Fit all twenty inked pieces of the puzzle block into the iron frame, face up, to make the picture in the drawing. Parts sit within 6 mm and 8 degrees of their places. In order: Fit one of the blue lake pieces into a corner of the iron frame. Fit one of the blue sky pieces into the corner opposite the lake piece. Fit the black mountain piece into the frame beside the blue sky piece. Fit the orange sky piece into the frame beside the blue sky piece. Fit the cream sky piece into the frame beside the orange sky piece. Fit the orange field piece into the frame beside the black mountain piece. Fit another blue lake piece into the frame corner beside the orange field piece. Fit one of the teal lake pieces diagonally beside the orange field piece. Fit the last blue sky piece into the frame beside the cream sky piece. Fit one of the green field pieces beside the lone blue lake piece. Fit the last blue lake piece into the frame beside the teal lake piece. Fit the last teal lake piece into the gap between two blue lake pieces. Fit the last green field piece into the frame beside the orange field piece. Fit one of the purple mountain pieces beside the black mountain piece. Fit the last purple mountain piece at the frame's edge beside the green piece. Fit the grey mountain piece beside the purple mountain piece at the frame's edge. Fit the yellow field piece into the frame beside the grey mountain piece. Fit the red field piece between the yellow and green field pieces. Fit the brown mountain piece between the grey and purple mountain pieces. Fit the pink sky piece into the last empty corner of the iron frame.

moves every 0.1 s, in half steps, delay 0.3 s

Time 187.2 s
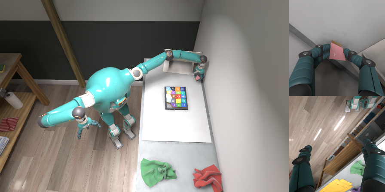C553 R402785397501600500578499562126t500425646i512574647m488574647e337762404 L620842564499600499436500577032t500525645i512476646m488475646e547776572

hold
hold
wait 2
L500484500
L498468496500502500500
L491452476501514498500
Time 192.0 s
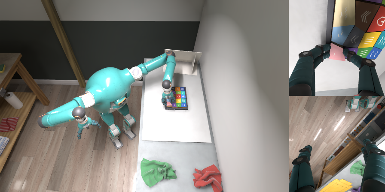C553 R402785397501600500578499562126t500425646i512574647m488574647e337762404 L545838489514599495599487506030t500523645i512478646m488476646e549774565

Lt500503500i500497500m500497500
Lt500503500i500497500m500497500
Li500496500m500498500
Lt500502500
L500500500500502500500t500502500
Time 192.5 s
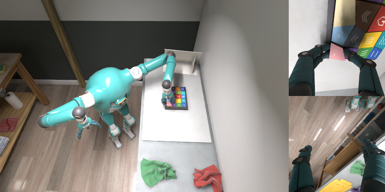C553 R403785397501600500578499562126t500425646i512574647m488574647e337762404 L545838489514599495599487506035t500526645i512475646m488473647e549774565

L504500495500512500500i500498500
L508498493500520500500i500499500
L508498493500514500500
L505500496
hold
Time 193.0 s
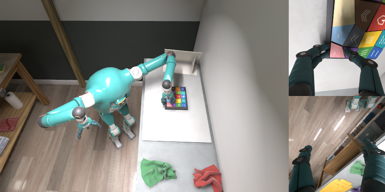C553 R403785397501600500578499562126t500425646i512574647m488574647e337762404 L546838488513599494599487498041t500530645i512471646m488471647e549774565

L503498500
L499494502
L496490502
L496492502
hold
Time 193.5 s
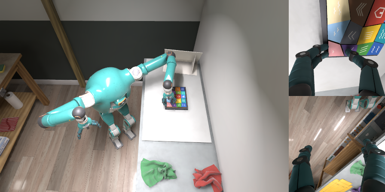C553 R403785397501600500578499562126t500425646i512574647m488574647e337762404 L546837487513599494599487496041t500530645i512471646m488471647e549774565

hold
hold
L498478499
L499456504
L504448528504500505500
L509446554504502511500t500505500i500496500m500495500
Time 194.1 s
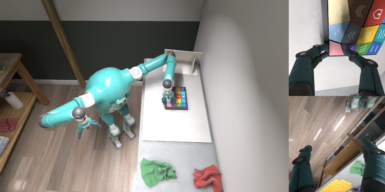C553 R403785397501600500578499562126t500425646i512574647m488574647e337762404 L546836488513599494599487496041t500530645i512471646m488471647e549773565

L519438574506500512500t500513500i500487500m500487500
L530428583506500512500t500521500i500479500m500479500
L548424569506500512500t500520500i500479500m500480500
L565424544507500510500i500486500
L562428487505500506500
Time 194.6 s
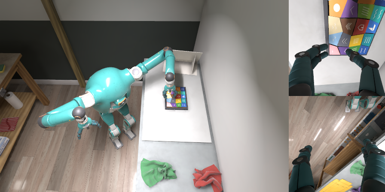C553 R403785397501600500578499562126t500425646i512574647m488574647e337762404 L549820500506600497600494496055t500537645i512465647m488464647e540767578

L551434436
L532444414e563520392
L515454416e545504396
L492462424501500498500e526490415
L453478442e511484446
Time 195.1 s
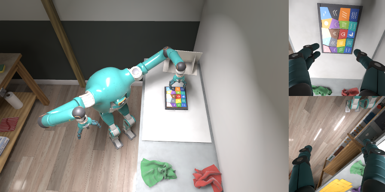C553 R403785397501600500578499562126t500425646i512574647m488574647e337762404 L564799497499600500600501495089t500554645i512447647m488448647e549770564

L425488466e502488477
L421504498
L437514518
L458512519
L476508512
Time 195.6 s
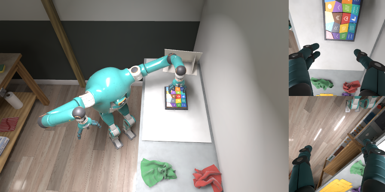C553 R402785397501600500578499562126t500425646i512574647m488574647e337762404 L553793485500600501600500495089t500554645i512447647m488448647e552768552

L489504504
hold
hold
hold
hold
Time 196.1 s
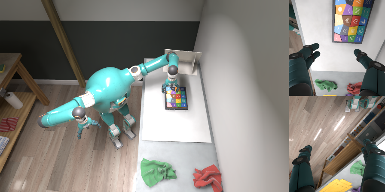C553 R403785397501600500578499562126t500425646i512574647m488574647e337762404 L545795488500600501600500496089t500554645i512447647m488448647e551767556

hold
hold
hold
hold
hold
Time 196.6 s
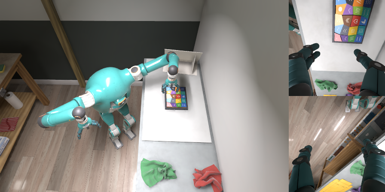C553 R403785397501600500578499562126t500425646i512574647m488574647e337762404 L545795488500600501600500496089t500554645i512447647m488448647e551767556

hold
hold
hold
hold
hold
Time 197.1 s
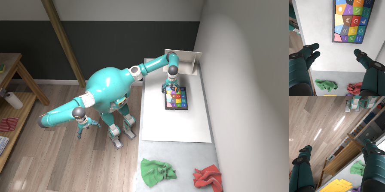C553 R403785397501600500578499562126t500425646i512574647m488574647e337762404 L545795488500600501600500496089t500554645i512447647m488448647e551767556

done
